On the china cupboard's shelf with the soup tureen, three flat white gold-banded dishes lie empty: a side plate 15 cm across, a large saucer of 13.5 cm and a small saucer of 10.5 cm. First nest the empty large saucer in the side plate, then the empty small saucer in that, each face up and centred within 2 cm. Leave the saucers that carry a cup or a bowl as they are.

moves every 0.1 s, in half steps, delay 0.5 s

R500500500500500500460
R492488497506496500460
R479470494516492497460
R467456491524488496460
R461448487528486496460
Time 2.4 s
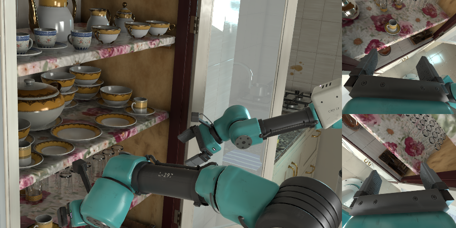C517 R523643610423562512476453585094 L460643499465555576590499543094

R461446487530484496460
R459444487532484495468
R459442487530484496500
R459444487530484496500
R459444487530484496500
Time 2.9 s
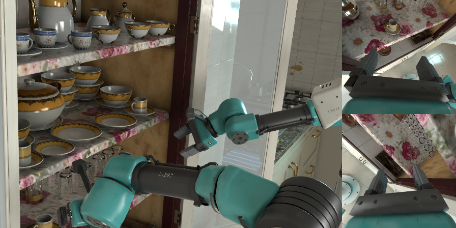C517 R518636608423562515469443576059 L460643498465555576590499543094

R459444487530484496500
R461444487530484496500
R459444487530484496500
R465450489526486496500
R469460490522488496500
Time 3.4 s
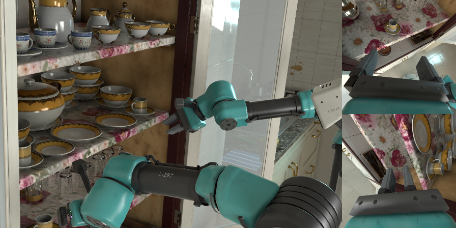C517 R507621605423561521456426551022 L460643499465555576590499543094

R481474493514492499500
hold
R500496500502500502500
hold
hold
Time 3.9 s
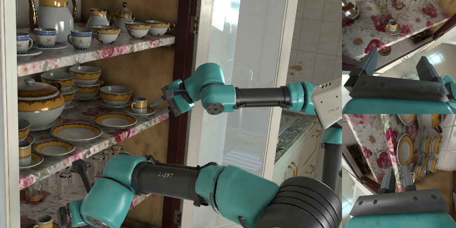C517 R495605602423558526446419522022 L460643499465555576590499543094

R498506504
R483530519
R469556537
R461570539
R461566535
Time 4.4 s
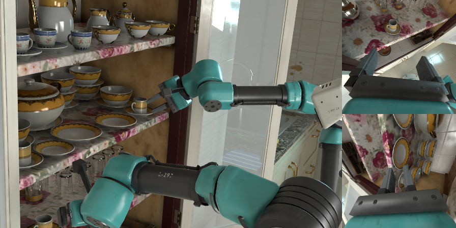C517 R494604601422557527446418518022 L460643498465555576590499543094

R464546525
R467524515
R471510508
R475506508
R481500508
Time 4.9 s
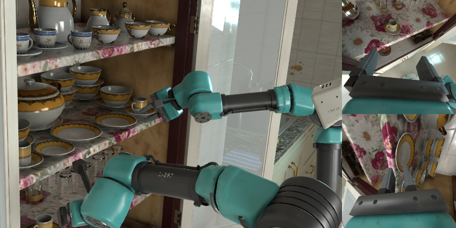C517 R487618609422557527446418519022 L460643498465555576590499543094

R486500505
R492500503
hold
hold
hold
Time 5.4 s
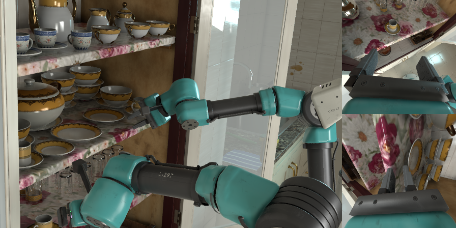C517 R479621612422557526446418519022 L460643499465555576590499543094

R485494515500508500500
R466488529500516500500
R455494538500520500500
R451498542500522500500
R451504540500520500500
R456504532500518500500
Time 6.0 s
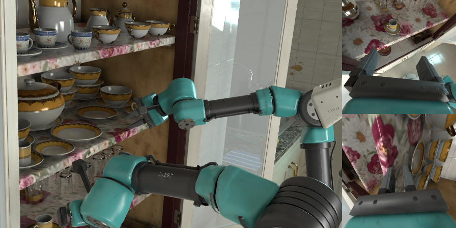C517 R478621613422557527446418519022 L460643498465555576590499543094

R466504525
R473506516
R481504514
R487502507
R494498504
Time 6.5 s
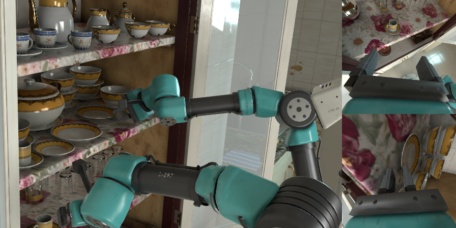C517 R466620623429557541450418529022 L460643499465555576590499543094

R498500500
R500500500500502500500
hold
hold
R500500500500500500478
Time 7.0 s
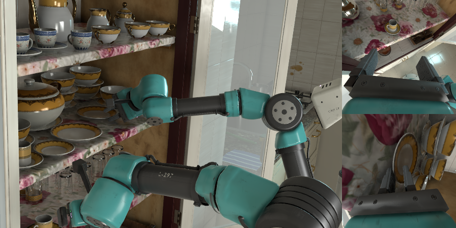C517 R460621627430558543451418530022 L460643499465555576590499543094

hold
hold
hold
hold
hold
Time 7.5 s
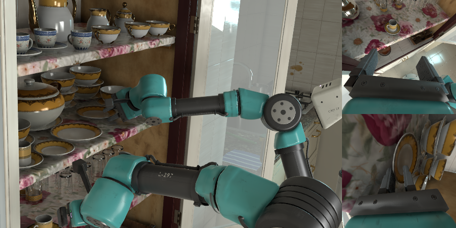C517 R460621627431558543451418531022 L460643498465555576590499543094

R502498500500500500500
R504484498500498500500
R507468491500496500500
R514458473500494502500
R520452454502490506500
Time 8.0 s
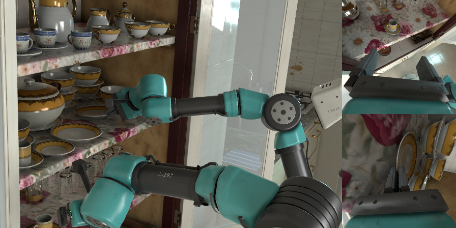C517 R460621627430557543452418530006 L460643498465555576590499543094

R517460432504488506500
R507474417504486506500
R497486410503486508500
R493490410503486508500
R485498407503486508500
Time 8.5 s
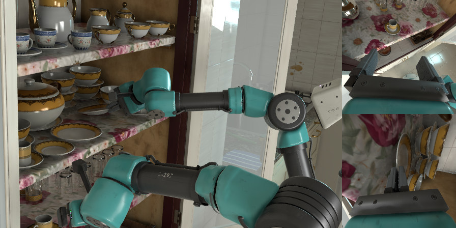C517 R463612622427555540452417527004 L460643498465555576590499543094

R479500411503486508500
R475504416502490506500
R476506424502494502500
R477506440
R481506459
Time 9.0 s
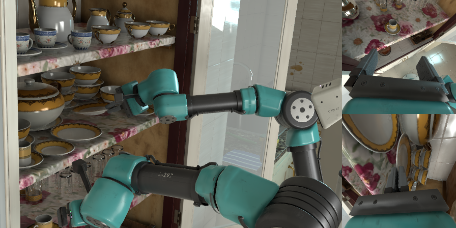C517 R462608600420550533454413519004 L460643498465555576590499543094

R488504479
R498500494500500502500
R502498502
hold
R500502502
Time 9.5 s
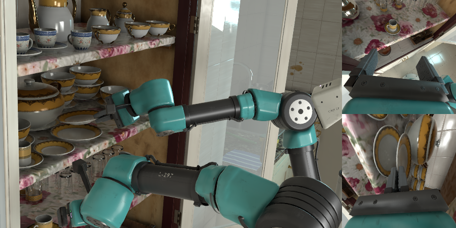C517 R455610580417547529455412515004 L460643499465555576590499543094

R496514502
R492526503
R492530501
R496524500
R498516500
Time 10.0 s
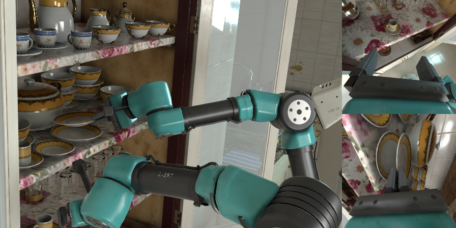C517 R455610579416547529456412515004 L460643498465555576590499543094

R500510500498500500510
R500506500
R500502502500500500500
hold
hold
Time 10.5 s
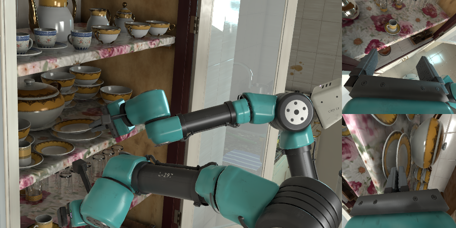C517 R454616579416547529456412515004 L460643499465555576590499543094

hold
R506496498
R512490495
R519484492
R525482488500500498508
R525480464500500496500
R517480438497500492500
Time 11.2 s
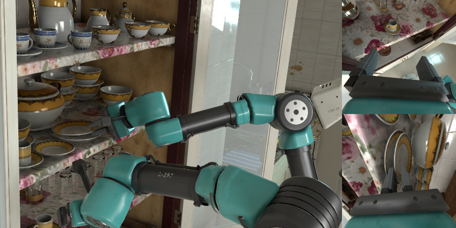C517 R454618579417547529456412515014 L460643498465555576590499543094

R504486419495500488500
R493496408495500486500
R484504403497500486500
R481504409497500488500
R478506422497500490500
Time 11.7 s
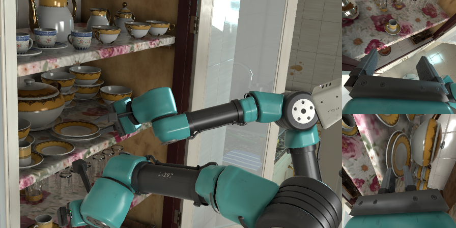C517 R459614575417548528454412516022 L460643499465555576590499543094

R482506445497500492500
R487504469
hold
hold
hold
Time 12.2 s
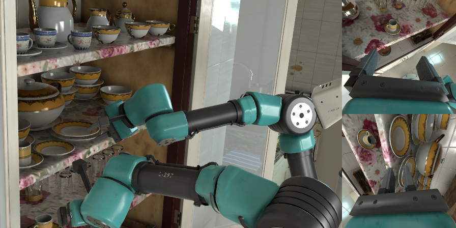C517 R456612549424559526444419519022 L460643498465555576590499543094

R478524504
R460544505
R456542507
R467520511
R471510510
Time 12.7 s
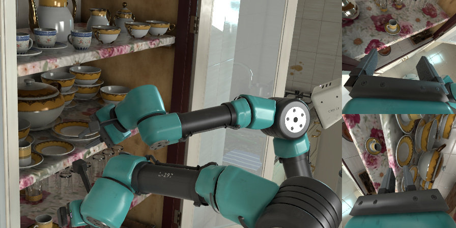C517 R454613544425561526442421520022 L460643498465555576590499543094

R477506508
R482502505
R486500505
hold
hold
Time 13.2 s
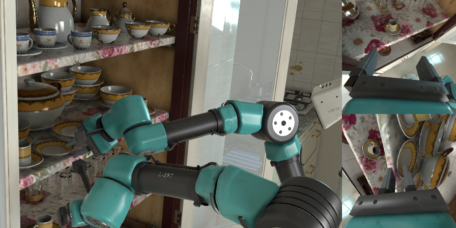C517 R444621546425561526442421520022 L460643499465555576590499543094

hold
hold
R500500500500500500478
hold
hold
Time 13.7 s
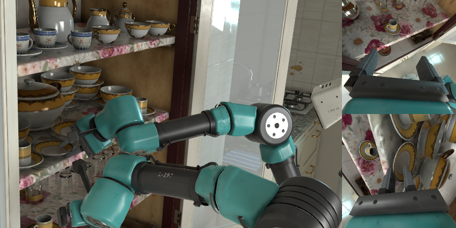C517 R441621547425561526442421520022 L460643498465555576590499543094

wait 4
R500500500
R500498500
R502484500
R504468502
R511450511
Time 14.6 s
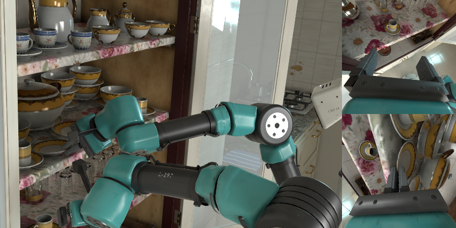C517 R441621547425561526442421520005 L460643498465555576590499543094

R518442527500500502500
R526454550500500504500
R530472570
R531486582502500504500
R526496580
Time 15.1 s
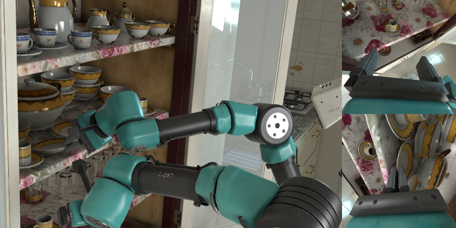C517 R442618547425561526442421520004 L460643498465555576590499543094

R520502581
R514506575
R507506560
R501508540
R498506522
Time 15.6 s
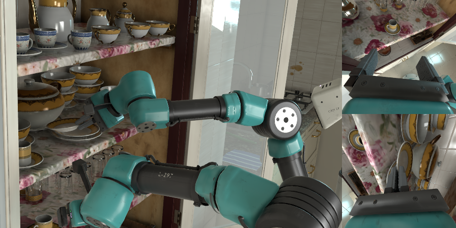C517 R449608564424559526444419519004 L460643499465555576590499543094

R499502508500500502500
R500500500
hold
R500500500
R494512504500500498500
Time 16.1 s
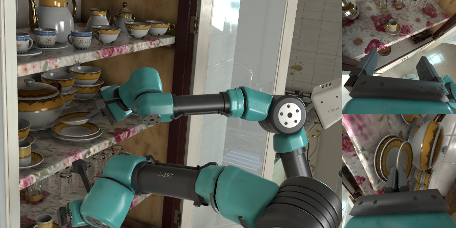C517 R452609579424559526444419519004 L460643498465555576590499543094

R491526507500500496500
R491530507
R494524504
R496518502
R498512500500500500510
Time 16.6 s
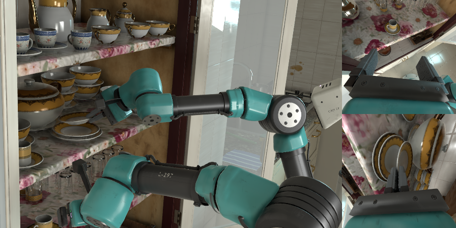C517 R452609580423559526445419519004 L460643499465555576590499543094

hold
hold
hold
hold
hold
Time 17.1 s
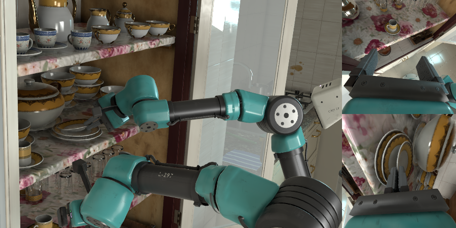C517 R450616581424560526443420519004 L460643498465555576590499543094

R506496500
R512490497
R520482494
R525476490500500500526
R547466484
R566460477500500498540
R582458473498500498540
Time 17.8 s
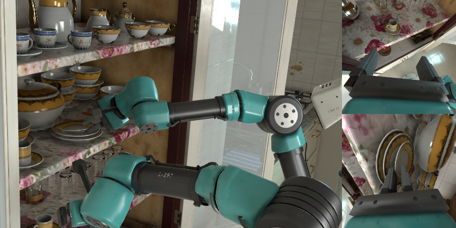C517 R451616581424560526443420519014 L460643499465555576590499543094

R586464471498500498540
R578470476500500498540
R561480479500500498540
R535490487
R512498497
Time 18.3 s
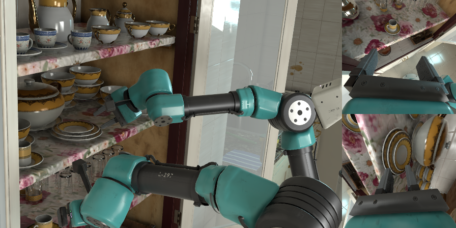C517 R461608578424560526443420519036 L460643499465555576590499543094

hold
hold
hold
hold
hold
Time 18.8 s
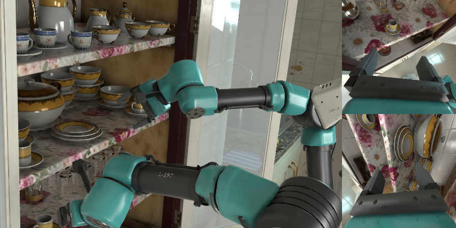C517 R479601571425561526442421520081 L460643498465555576590499543094

hold
hold
hold
hold
hold
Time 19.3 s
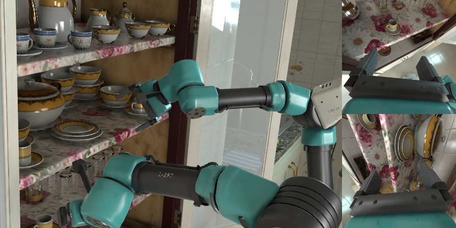C517 R479602571425561525442421520094 L460643498465555576590499543094

hold
hold
hold
hold
hold
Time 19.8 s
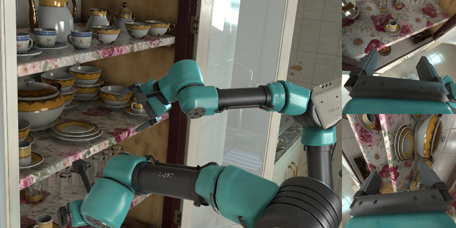C517 R479602571425561525442421520094 L460643498465555576590499543094

done
